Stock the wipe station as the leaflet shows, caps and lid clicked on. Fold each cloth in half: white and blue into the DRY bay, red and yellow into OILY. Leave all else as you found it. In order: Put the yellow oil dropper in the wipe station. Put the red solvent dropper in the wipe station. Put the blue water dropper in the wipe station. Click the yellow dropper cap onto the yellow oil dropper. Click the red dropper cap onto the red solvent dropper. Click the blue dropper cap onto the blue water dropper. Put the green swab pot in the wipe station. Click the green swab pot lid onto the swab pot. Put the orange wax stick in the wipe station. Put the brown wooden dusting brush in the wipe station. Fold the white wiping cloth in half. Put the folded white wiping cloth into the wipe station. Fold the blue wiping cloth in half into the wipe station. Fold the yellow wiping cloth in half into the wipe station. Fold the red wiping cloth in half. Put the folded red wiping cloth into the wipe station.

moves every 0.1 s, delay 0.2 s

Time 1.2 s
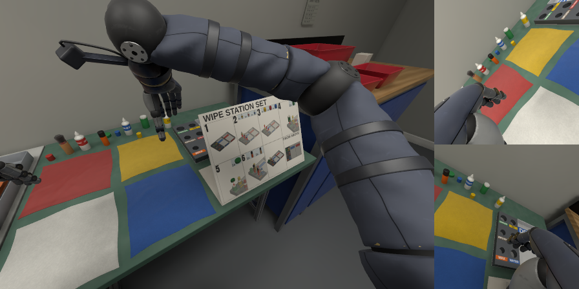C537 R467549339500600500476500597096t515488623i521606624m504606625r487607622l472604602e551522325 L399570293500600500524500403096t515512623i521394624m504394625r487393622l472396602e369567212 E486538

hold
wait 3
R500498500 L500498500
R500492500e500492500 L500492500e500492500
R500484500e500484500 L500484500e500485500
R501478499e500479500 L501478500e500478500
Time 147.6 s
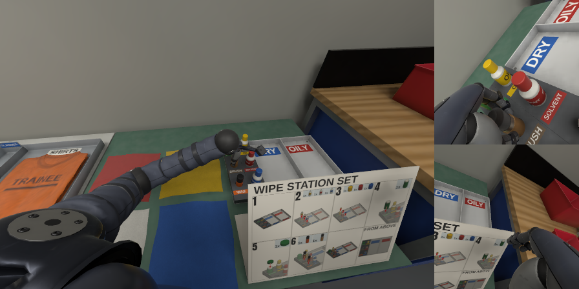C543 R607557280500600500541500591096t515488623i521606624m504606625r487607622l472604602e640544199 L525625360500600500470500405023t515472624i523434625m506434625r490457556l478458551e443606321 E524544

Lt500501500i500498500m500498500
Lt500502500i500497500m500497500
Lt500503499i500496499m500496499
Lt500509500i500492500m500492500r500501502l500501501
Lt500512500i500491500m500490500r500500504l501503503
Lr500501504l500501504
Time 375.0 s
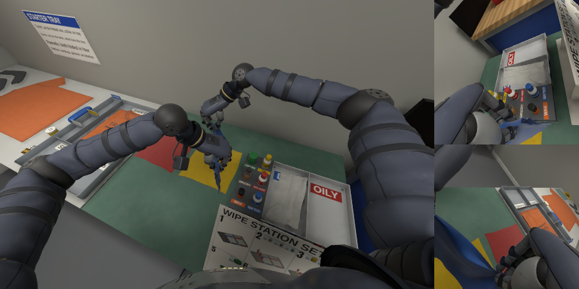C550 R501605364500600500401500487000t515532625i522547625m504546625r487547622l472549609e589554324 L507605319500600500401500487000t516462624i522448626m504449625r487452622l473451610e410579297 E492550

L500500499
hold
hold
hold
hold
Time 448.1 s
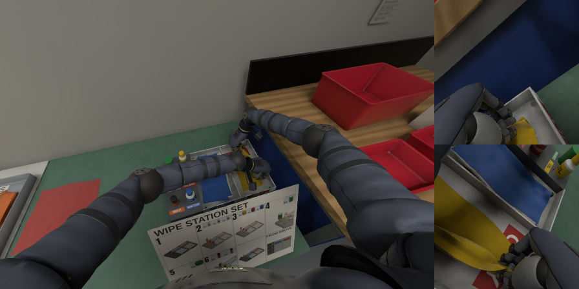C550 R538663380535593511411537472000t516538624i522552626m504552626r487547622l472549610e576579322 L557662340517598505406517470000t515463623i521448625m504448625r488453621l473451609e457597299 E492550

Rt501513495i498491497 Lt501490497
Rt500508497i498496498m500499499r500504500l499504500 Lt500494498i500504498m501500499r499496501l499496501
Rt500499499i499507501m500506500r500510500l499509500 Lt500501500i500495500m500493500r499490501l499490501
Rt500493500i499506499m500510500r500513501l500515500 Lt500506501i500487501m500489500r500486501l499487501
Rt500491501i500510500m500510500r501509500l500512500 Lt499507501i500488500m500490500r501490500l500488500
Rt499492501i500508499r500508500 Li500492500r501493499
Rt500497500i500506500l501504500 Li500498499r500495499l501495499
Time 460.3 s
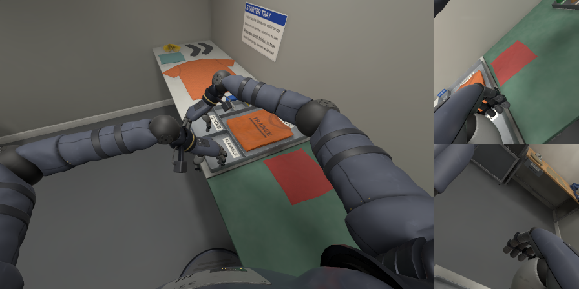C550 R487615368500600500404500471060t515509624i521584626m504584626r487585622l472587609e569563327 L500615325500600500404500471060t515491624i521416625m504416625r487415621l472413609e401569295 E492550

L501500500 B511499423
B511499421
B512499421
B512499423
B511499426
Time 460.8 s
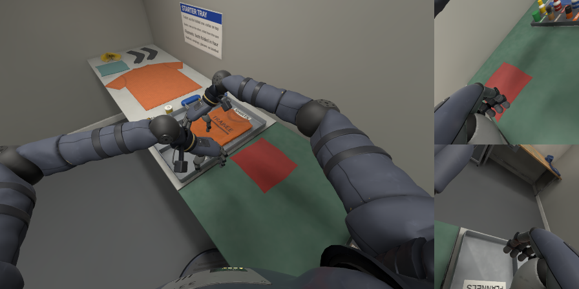C550 R487615368500600500404500471060t515509624i521584626m504584626r487585622l472587609e569564327 L500615325500600500404500471060t515491624i521416625m504416625r487415621l472413609e401569295 E492550

B510499429
B509499434
B508499440
B507499446
B507499454
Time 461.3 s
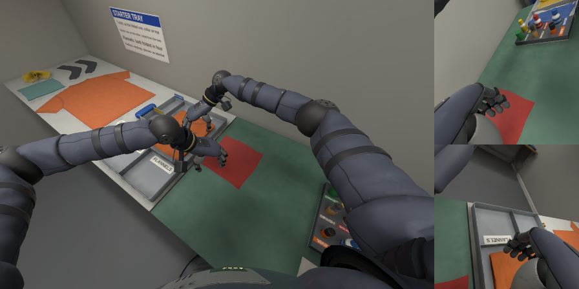C550 R487615368500600500404500471060t515509624i521584626m504584626r487585622l472587609e568564327 L500615325500600500404500471060t515491624i521416625m504416625r487415621l472413609e401569295 E492550

B506499463
L499500500 B504499472
R498500499 B502499482
L498499499 B501499491
R498499499500499500500
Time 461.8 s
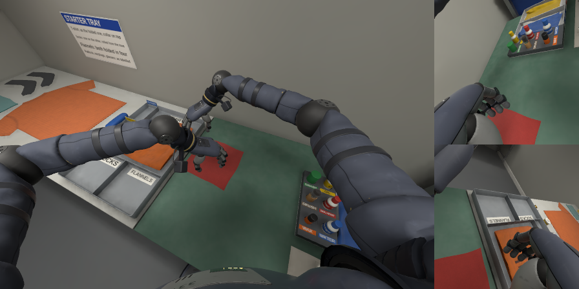C550 R487615368500600500404500471060t515509624i521584626m504584626r487585622l472587609e568564327 L500615325500600500404500471060t515491624i521416625m504416625r487415621l472413609e401569295 E492550

L499500499
hold
hold
hold
hold
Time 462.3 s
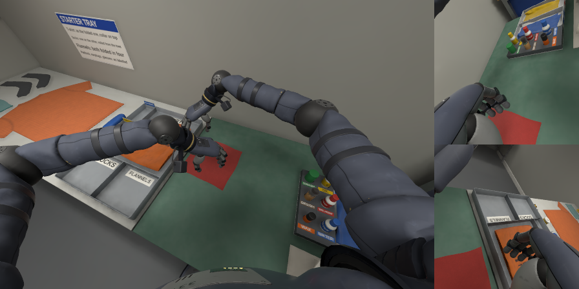C550 R487615368500600500405500470060t515509624i521584626m504584626r487585622l472587609e568564327 L500615325500600500404500471060t515491624i521416625m504416625r487415621l472413609e401569295 E492550

hold
R502502502500502500500 L499502502500502500500 B500500500
R504504504500504500500 L498504505500504500500
R507507507500507500500 L497507507500507500500
R509509509500509500500 L496509509500509500500
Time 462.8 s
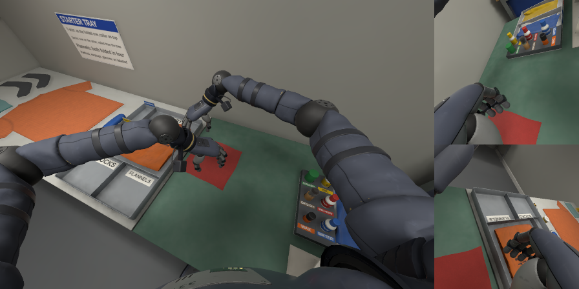C550 R487616369500600500404500473060t515509624i521584626m504584626r487585622l472587609e569564327 L500616326500600500404500473060t515491624i521416625m504416625r487415621l472413609e401569295 E492550

R512511511500511500500 L494511511500510499500
R513513512500512500500 L493512514500512499500
R514514514500514500500 L493514516500514500500
R516515515500515500500 L492515517500515500500
R516516515500516501500 L492516517500516500500
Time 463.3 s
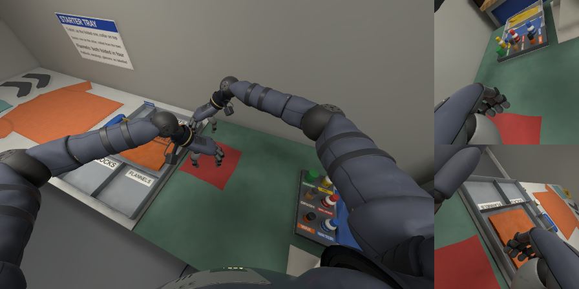C550 R494622375500600500400500494060t515509624i521584626m504584626r487585622l472587609e574567326 L496622333501600500400501495060t515491624i521416625m504416625r487415621l472413609e403572296 E492550

R516516515500516501500 L492516517500516500500
R515516515501515500500e509501498 L493516516500516499500
R515516515501516499500 L493517514501515499500
R513516513500516500500 L493517513501515500500
R511517511500515500500 L494517512500515500500
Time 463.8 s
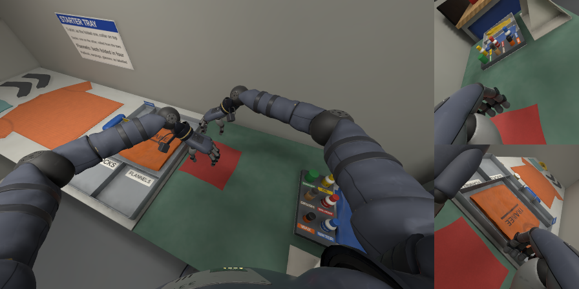C550 R501631383500600500402500521060t515509624i521584626m504584626r487585622l472587609e579569324 L492631341502600499402502522060t515491624i521416625m504416625r487415621l472413609e409577298 E492550

R511521510500513500500 L495520511500514500500
R510525510501511500500 L495525511500511500500
R509531508501506500500 L495531510500506500500e518509504
R506535506 L496535507e515511501
R503535503500500500500 L498534504501500500500e513513499
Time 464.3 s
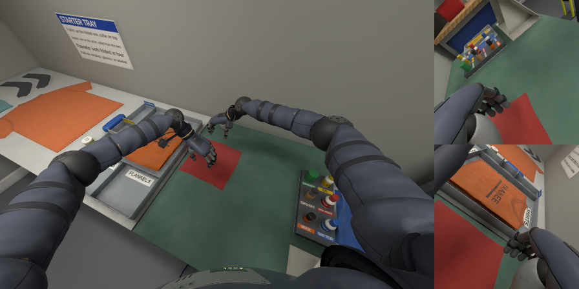C550 R508644390499600500411499545060t515509624i521584626m504584626r487585622l472587609e580575323 L489645348502600498411503545060t515491624i521416625m504416625r487415621l472413609e422582302 E492550

R501531501 L499532501
R500527500 L500527500
R500523500 L501523500
R500519500 L500519500
R500516500 L500515500
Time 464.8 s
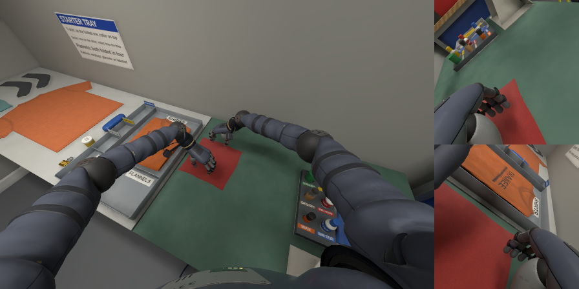C550 R509661391499600500411499545060t515509624i521584626m504584626r487585622l472587609e573585320 L489661349502600499411503545060t515491624i521416625m504416625r487415621l472413609e429589301 E492550

R499511500 L500511500
R500507499 L500507499
R500503499 L500503499
R500501500 L500501500
hold
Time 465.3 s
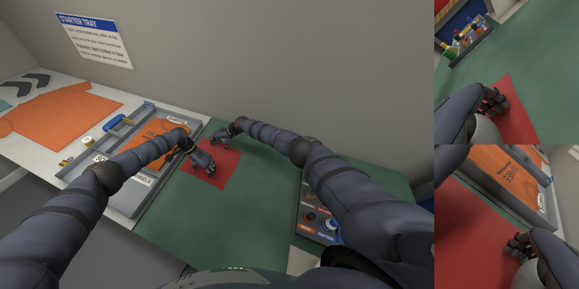C550 R509667390499600500411499545060t515509624i521584626m504584626r487585622l472587609e569588319 L489667349502600499411503545060t515491624i521416625m504416625r487415621l472413609e432592300 E492550

hold
hold
R500502500 L500502500
R500504500 L500503500
R500505500 L500504499
R501507500
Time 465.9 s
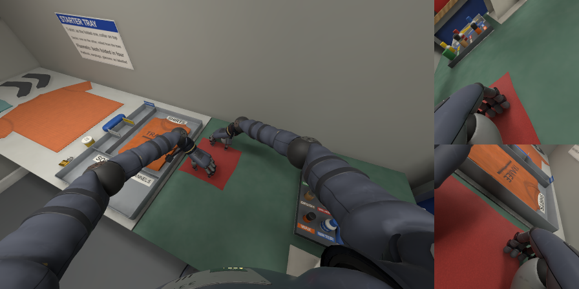C549 R509667391499600500411499545060t515509624i521584626m504584625r487585622l472587609e568588320 L489667350502600499411502545061t515491624i521416625m504416625r487415621l472413609e433592301 E492550

L499505500
R501507499
Lt501498501
Rm500502500
Rt500502500
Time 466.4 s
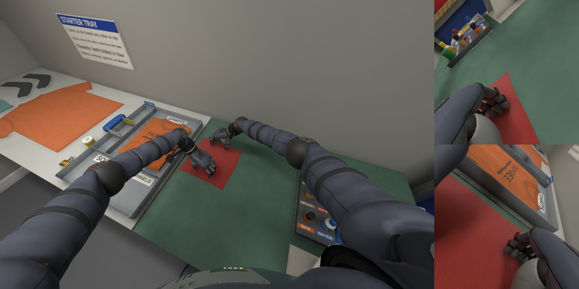C549 R509667391499600501411499545061t515508624i521584626m504584625r487585622l472587609e567589320 L489667350502600500411501545061t515492624i521416625m504416625r487415621l472413609e433592301 E492550

hold
Ri501501499 Lt501497500
Li500502500m500501500r500506500l500506500
Rt500506501i500497500m500497501r500496500l500494500 Lt501492500i500505500m500502500
R502506499t500513500i500488500m500488500r500488500l500487500 L501505500t501482498i500510499m500505499l500506500
R503506498i500487500l500487500 L502506499t502471495i499515498m500508499r500503500
R504507498t500499500i500488500m500498500r500487500l500487500 L504505498t502468494i499515498m500509499r500503500l500503500
R505507498i500489501m500504500r500487499l501489500 L506505496t502467493i500512498m500509499r500505500l500505500
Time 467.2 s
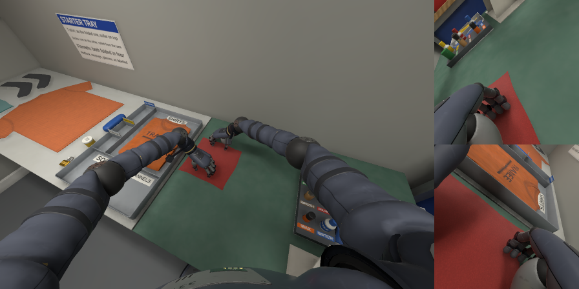C549 R509667391500600501411499545054t515511625i521578625m504582626r487578622l472578609e569588320 L489667350501600500411501545054t515490624i521422625m504419624r487421621l472419609e433592301 E492550

R505507498t500501500i500495501m500499500r500497500l501499500 L506504497t502477494i500511498m500511499r500509500l500509500
R506507497t501512499i500497499m500494500l500502500 L503503499t501488496i500510498m500510499r500511500l500511500
R507507497t502525495i499491496m500489498r500503500l500503500 L502504499t501493498i500509499m500509500r500510500l500510500
R506507497t503533492i499483495m500488498r500499500l500499500 L501504499t501495499i500508499m500508500r500508500l500507500
R504506498t502530492i499485496m500490498r500496500l500497500 L501505499t501493498i500508499m500507500r500505500l500505500
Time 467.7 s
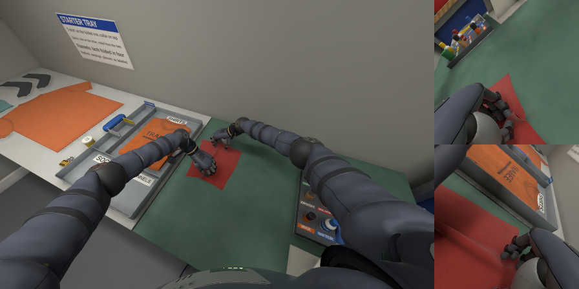C549 R510667390499600501411499545044t515515624i521572626m504576625r487569622l472571609e571589319 L491668349502600499411503545002t517454617i520440622m504433623r487432622l472430609e434593301 E492550

R502505499t502521494i500489498m501491499r500494500l500495500 L501505500t501491497i500508498m500507499r500505500l500505500
R504504498i500492499m501490499r500493500l500493500 L502505499t500492497r500504500l500505500
R505505497t501507498i500491498r500493500l500493500 L503506498t500494498i500507498m500504500r500504500
R506506497t500508497i499490497m500493499r500494500l500494500 L504505497t500497500i499506499m500501501r500503500l500503500
R506507497t500508498i499490497m500495500r500494500l500494500 L504505497t500499501i499503500m500500501r500503500
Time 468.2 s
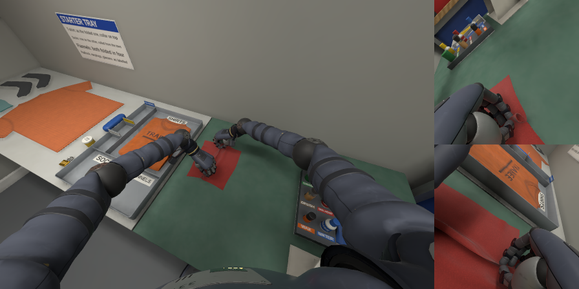C549 R512668389499600501411499545001t517543618i521556623m504562623r487562622l472565609e574589319 L492668348503600499411503545000t517455619i521443623m504443622r487440622l472439609e434593301 E492550

R506507497t500504499i500491498m500497500 L504505497t500501502m500499501l500502500
R507507497t500501501i500492499m500499501r500496500l500496500 L505505497t500502502i500500501r500502500l500502500
R507508497t499498502i500493499r501496500l500497500 L506506497t500503502i500498501r500502500l500502500
R508508497t499495503i500495499m500500501l500497500 L506506497t500503501m500499501l500502500
Rt499494503i500495499m500499501r500497500l500497500 Lt500503501i500497501r500502500
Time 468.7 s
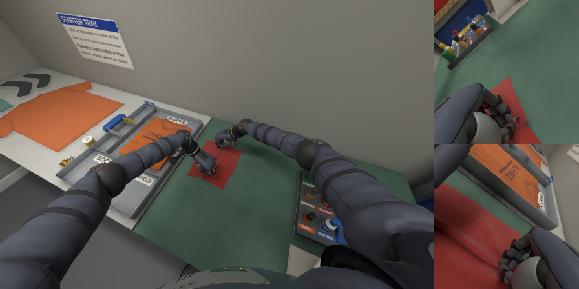C549 R513667389498600501411498545000t517545620i521556625m504557623r487555622l472557609e576589318 L494667348502600499411502545001t515460622i520446623m504443624r487444622l472442609e434593301 E492550

Rt499494502i500495499 L503506499t500502501m500499501
Rt499495501i500495499r500498499l501498500 Lt500502501i501498501
Rt500496501r500498499l501498500 L501506500
Ri500496499
Rt500498501r500499500l500499500 Lt500501501
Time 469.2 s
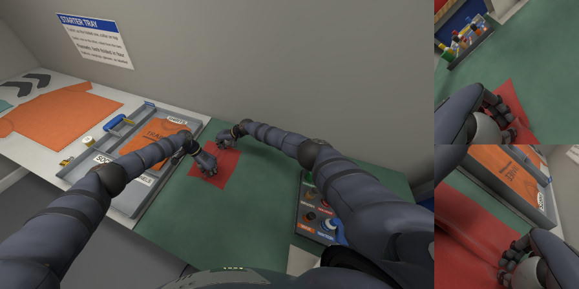C549 R514667389498600501411498545005t515537623i521557626m504557625r487551622l472553609e576589319 L495667347502600500411502545008t515465623i521443625m504442625r487446622l472444609e434593301 E492550

hold
R505509498t500498500i500496499 Lt500502501i500498501
R504509498t500495501i500501500m499504501r500506501l499506501 L499506501t500505501i500494501m500495501r500494501l500495501
R503509499498500497500t500489501i500510500m499512501r500514501l498513501 L498506501499500499500t500512501i500487501m500488501r500489500l499486501
R502508500t500485501i500516500m500512500r500518500l499520500 L497506502t499517501i500484500m500488500r500478500l500482500
R501508500t500485501i500517500m500513500r500520500l501519499 L496506502499500499500t499518501i500484500m500487500r500483499
R499508501499500498500t499484501i500518500m500514500r500512499 L495506503t499519501i500487500m500488500r500488500l501491499
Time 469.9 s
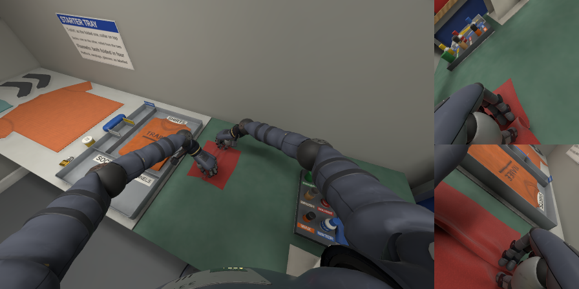C549 R513667389499600500411499545013t515533624i521559625m504562625r487559622l471560610e575589319 L494667347503600499411503545016t516467623i521436625m504435625r487439622l471435610e433593301 E492550

R498508501t499485501i500515500m500512501r500507500 L494506503t500519501m500493500l501494499
R498508501t499485501i500514500m500511501 L493506503t500520501i500499500m500498500r500498500
R498508501t499485501r500501500l500501500 L493505503t500520501i500502500l500498500
R498508501t499486501i501509501 L492505504t500519501
R498508501t499493501r500498500l500498500 L492505504t500517501
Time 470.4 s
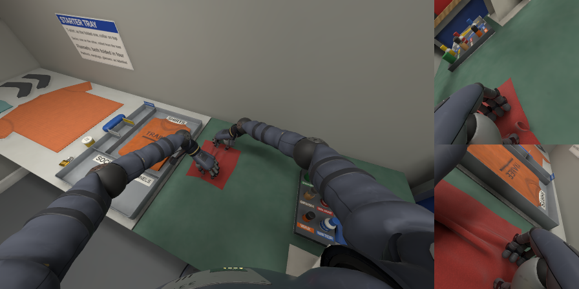C549 R512667389501600500411501546037t515523623i521575624m504575624r487575622l472576609e572588320 L493667348504600499411504546040t515477623i521422625m504423625r487424622l473422609e433593301 E492550

R499508501t500504500i500498501m500501501 Lt501516501
R499508501t500511499i500495501m500499501 L494506504t501502501i500501500m500501500r500505500l500505500
R499508501t501517497i500493500m500497500r500499500 L494506504t501494500i500503499m500502499
Rt501514498 Lt501491500i500504500r500505500
Rt500506499m500498500r500497500l500498500 Lm500502500l500502500
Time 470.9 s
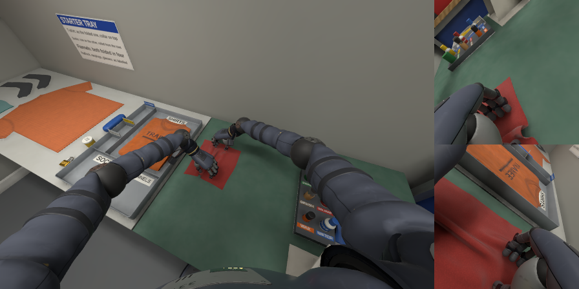C549 R511667390501600500411500545034t515525623i521575625m504574624r487573622l472574609e570589320 L492667349503600499411503546043t515482623i521424625m504424625r487425622l472424609e433593301 E492550

Rt499486503i500502501m500502502r500502500l500502500 Lt500498500r500502500l500502500
Rm500503502 Lt500500501m500502501r500503500l500503500
R501501501500500500500i500504502m500504502l500503500 Lt500501501m500502500r500503500l500503500
R501501500t500490501i500504501 Lt500501501
R501500499499499500500t500492501i500503501m500503501 Li500501500r500502500l500502500
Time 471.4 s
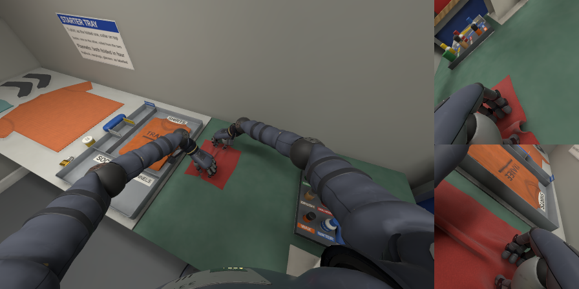C549 R511667390500600500411500545031t515527624i521572625m504572625r487574622l472576609e571589320 L491667349503600499411503545035t515477623i521427625m504427625r487430622l472428609e433593301 E492550

R500496498t500497500 Lm500501500
R499492498500499501500i500500499
R499491500t500501499i500498499m500499499 Lr500501500
R500494501t500501500 Ll500501500
R498497501500499500500t500501500 L498506500
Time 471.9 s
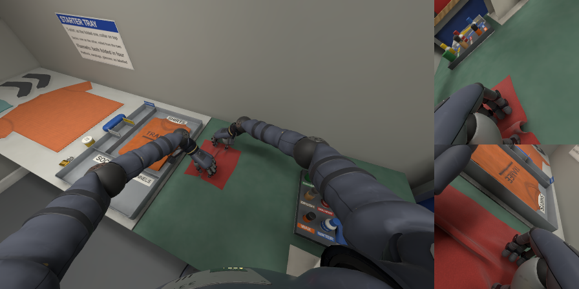C549 R511664389499600501410499544042t515518625i521575626m504576626r487574622l472576609e575587319 L491667349503600499411503545034t516477624i521428625m504428625r487433621l472431609e433593301 E492550

hold
hold
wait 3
R500502501
R500502502
hold
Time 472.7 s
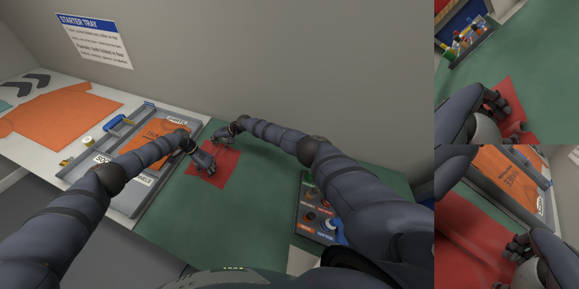C549 R510663389499600501410499543040t515519624i521574625m504574625r487574622l472576609e574587320 L491667349503600499411503545033t516476624i521428625m504428625r487434621l472431609e433593301 E492550

Lt500502501
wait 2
L499505499499500500500m500501500r500501500
L499505499500500501500i500501500l500501500
Lt500501500
hold
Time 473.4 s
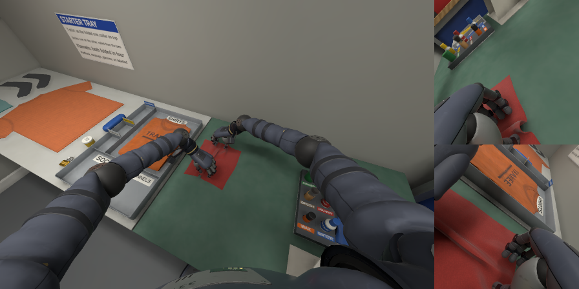C549 R510663389499600501410499543040t515519624i521574625m504574625r487574622l472576609e574587319 L491667349502600499411502545033t515477624i521428625m504429625r487434621l472431609e433592300 E492550

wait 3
Lt500494499i500504499m500502499
Lt501484497i500509498m500505499
Lt502474492i499515496m500507498
Lt503472491i499514496m500507498
Lt503479492i499510497m500507498r500503500l501503500
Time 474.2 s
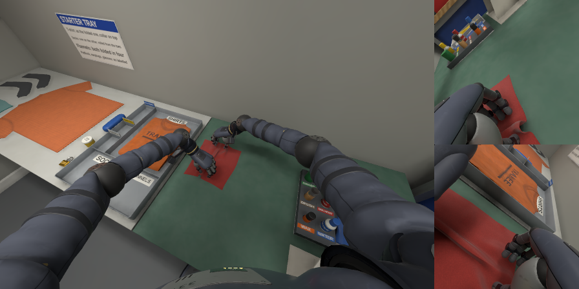C550 R511663389499600501410499543040t515519624i521574625m504574625r487574622l472576609e574587319 L490667349502600500411502545025t515473623i521434624m504432624r487434621l472432609e433592300 E492550

R501500500 L499503501t501491497i500508499m500505500r500504500l501504500
R500500500 Lm500505500r500504500l500505500
R499500500 L499504501t501491497i500509498m500504500r500504500l500504500
Lt501489496i500510497m500504499r500504500l500504500
L498506500t501492497i500509498m500502500r500504500l500503500
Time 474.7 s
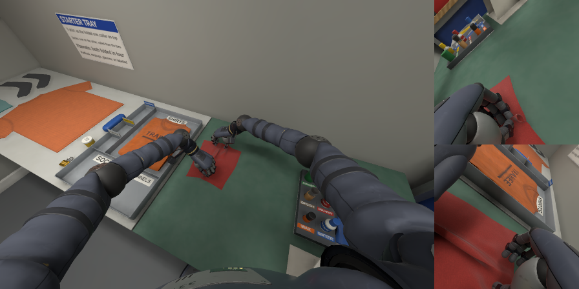C549 R511663389499600501410499543040t515519624i521574625m504574625r487574622l472576609e574587320 L491667348503600499411503545000t517454619i521441623m504441623r487438621l472437609e433593300 E492550

Lt500494498i499508498r500503500l500503500
L498506500t500496499i499507499r500502500
L498506500t499498500i499506499m500500501r500502500l500502500
Lt499501501i500504499
Lt499502501i500503499m500499501r500502500l500502500
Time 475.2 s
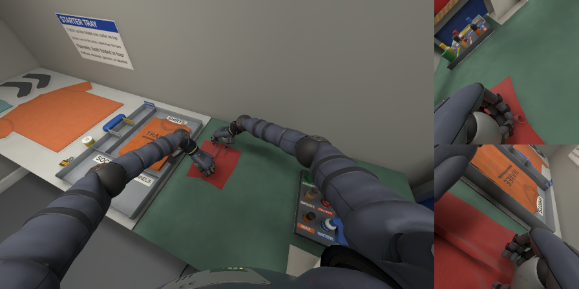C549 R511663389499600501410499543040t515519624i521574625m504574625r487574622l472576609e574587320 L491667348503600499411503545000t516456620i521442624m504443624r487444622l472442609e433593301 E492550

Lt499504502i500502500m500499501
Lt500505502i500500501
R500501500t500492500i500509500m500508500r500509500l500508500 Lt500506502i500499501m500498501
R502501500t500484500i500517500m500516500r500514500l501514500 Lt500506502
R504502500m500515500r500514500
R505503500r500510500 Lt500505502i500498501
R505503500l500503499 Lt500506502
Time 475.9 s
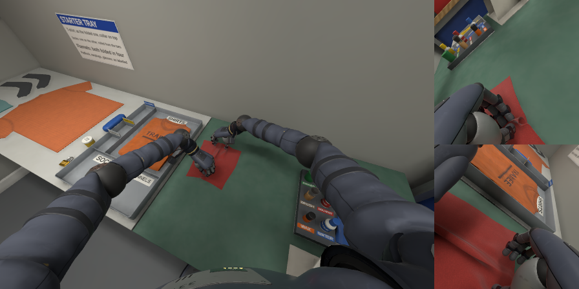C549 R511663389499600501410499543061t515509625i521585626m504585625r487585622l472588609e575587319 L491667348503600499411503546002t516460622i521443624m504443624r487445622l472443609e433593301 E492550

R504504500
R502505500500500501500t500499500
R501506500
R501506501
R500505501 Lm500499501
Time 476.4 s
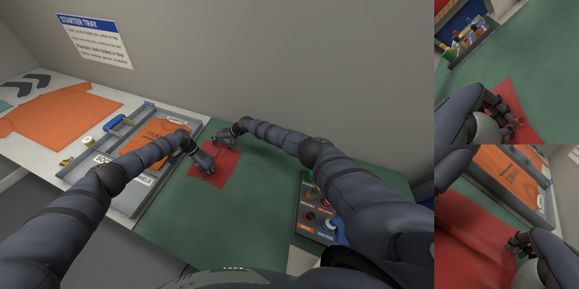C549 R513665388498600501410498543073t515503624i521591625m504590625r487591622l473592608e576588319 L491667348503600499411503546003t516460622i521443624m504442624r487445622l472443609e433593301 E492550

R500504501
hold
Lr500501500l500501500
R499501501
hold
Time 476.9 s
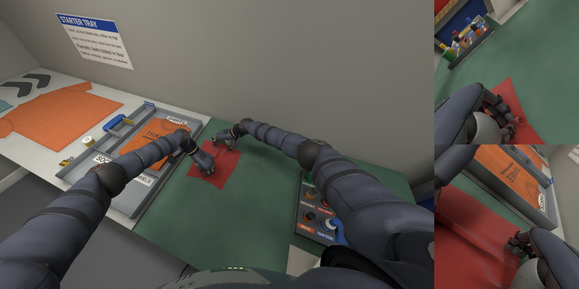C549 R513667388498600501410498543073t515503624i521591625m504590625r487591622l473592608e575589318 L491667348503600499411503546003t516460622i521443624m504442624r487446622l472444609e433593301 E492550

hold
hold
R500502501
R500504501
R500505501
R500506501
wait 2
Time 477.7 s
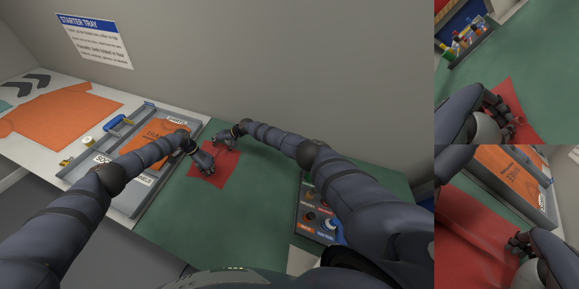C549 R513667389498600501410498544074t515502624i521591625m504590625r487591622l473592608e574590319 L491667349503600499411503546003t515461622i521443624m504442625r487446621l472444609e433593301 E492550

Rt499502500
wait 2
Rt499493500i500508500m500510500r500508500l500507497 Lt500508502i500495501m500496501r500496501l500497501
Rt499488499i500512500m500516500r500511499l500508496 Lt499520503i501483502m500485502r500486502l496484503
Rt499487498i500510500m500517499l500508496 Lt499533503i500475503m500473502r500473502l500473501
Rt500487497m500508500r500505499 Lt500534502i500471502m500469501r500471500l501472499
R503505500t500490497m500503500r500502500l499504498 L499507500t500535500i500471500m500473499l501480497
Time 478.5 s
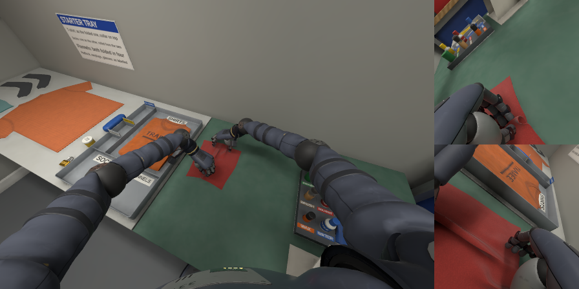C549 R513667389499600501410498544089t515497625i521601625m504601626r487600622l473598606e574590319 L491667349503600499411503545012t515464623i521439625m504437625r487438623l470435612e433593301 E492550

R502505500t501495498 L498507501t500534498i500472497m500480498r500489499l501487496
Rt501500500 L495506502t501534496i500482496m500494499r500492499
R498506501t501505502m499498500 L492506503t500533495i500498499m500501500
Rt501507502 L492507502t501526495i500506501m500505501
R499506500t501510503m499498501 L496506501
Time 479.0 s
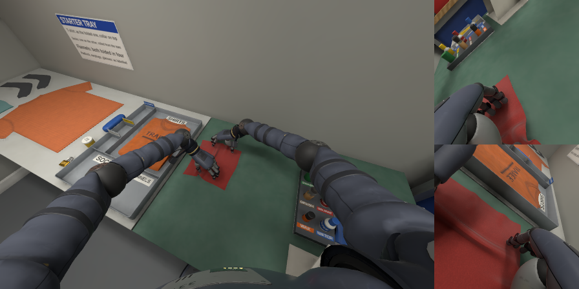C549 R513668389498600501410497543096t515487622i521602625m505606625r487603621l472600605e574590318 L492667348502600500411502546081t515498624i521400623m504404625r487410622l472410609e433593301 E492550

Rt501509502m499498501 Lt500490503i500506501m500503501r500504500l499500500
R500506500499500499500t500508502 Lt500474506i500509501m501505501
Lt500465505i500512501m501507501l500499500
Rm499497501 L497505502t501467503i500512501m501508501
Rm499497501 Lt501471501m500507500
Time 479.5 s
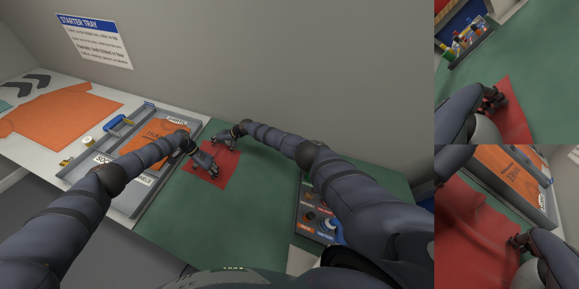C549 R513668389498600501410498543096t515489623i521602625m504605625r487603621l472600604e574590318 L491667349503600499411503545087t515509623i521410625m504404625r487411622l472412610e433593301 E492550

R501506500m499497501 L502506500t501477500i500506500m500505500r500501500l500501500
L502506499t500484500i500503500r500503500l500503500
L502505499t500489500r500504500l500504500
Lt500493500i500501500m500501500r500505500l500504500
Lt500495500
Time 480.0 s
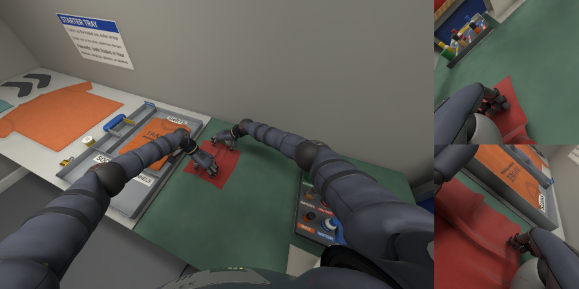C549 R513667389498600501410498543096t515491623i521602625m504604625r487603621l472600604e575590318 L491667349501600500411501545065t515494625i521417626m504412625r487414622l473413609e433592301 E492550

Lt500496500i500499500
Rm499496501 L501504500t500497500l500501500
hold
Lt500497500
Lr500501500
R501505500 L500504500t500498500
R501506500 Ll500501500
hold
R501506500m499495501
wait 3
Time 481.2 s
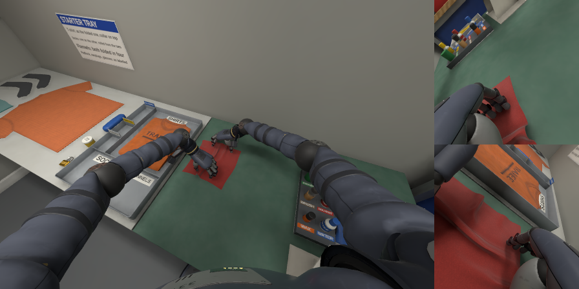C549 R513667389498600501410498543096t515491623i521602625m504603625r487603621l472600604e575590318 L491667349502600500411502545066t515496624i521418626m504413625r487418622l473417609e433593301 E492550

Rm500495500
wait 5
R501503500t501501500i500503499m499499502r500504500l500504498 L500502500t500499500i500496500m500498500r500498500l500498500
R501501500 L500500500t500506500i500488500m500491500r500489501l499490498
R501498500i500503499m499500502 L500497500t500514499i500480499m500484500r500479500l499481495
R501496500m499501500 L500495500t501516499i500481498m500483500r500481499l500484495
R501493499t499497500 L500493500i500488498r500488499
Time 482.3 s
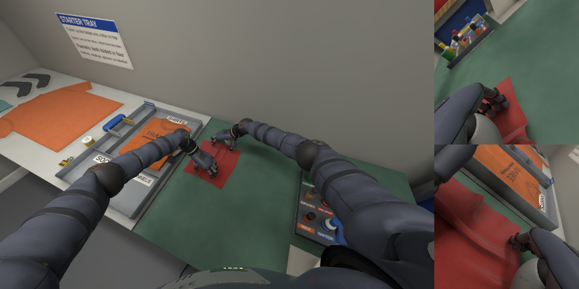C550 R513667388498600501410498543096t516492623i521605624m504603626r487607621l472604602e575589318 L491666348502600499411502545081t515501625i521406626m504405626r487408623l472408607e432592300 E492550

R502492499t499496500m501503499 L502493499r500493499l500495497
R505493499501500501500 L504494497500500501500
R505495498501500502500 L505496496501499503500
R507498498501500502500 L506498495502499503500
R507500498501500503500 L507500494502499503500
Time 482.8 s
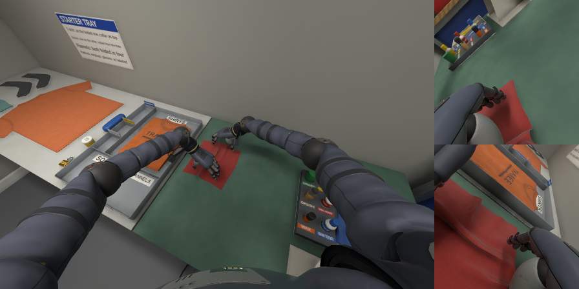C550 R515663388497600502410497543096t515488623i521606624m504606626r487607621l472604602e580588317 L492663347500600500411500545096t515512623i521394624m504394626r487394622l472399604e430591300 E492550

R507500498501500503500 L507500494501499503500
R506500499501500502500 L507500495501500503500
R506502499501500502500 L507501495501500503500
R506504498501500502500 L506503496501499502500
R504505499 L504504497501499501500
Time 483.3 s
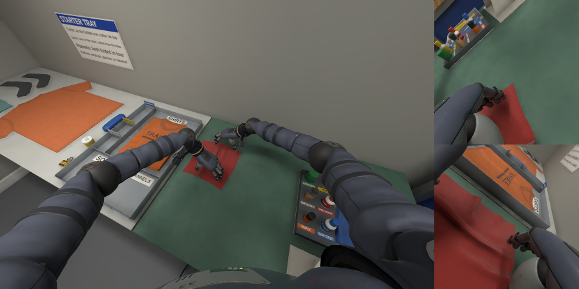C550 R518664387493600504410492543096t515488623i521606624m504606626r487607621l472604602e584590315 L496663344494600503410493544096t515512623i521394624m504394626r487393622l472399604e430591300 E492550

R502505499 L502505498
R500505499 L500505499
R500504500
L500501500
hold
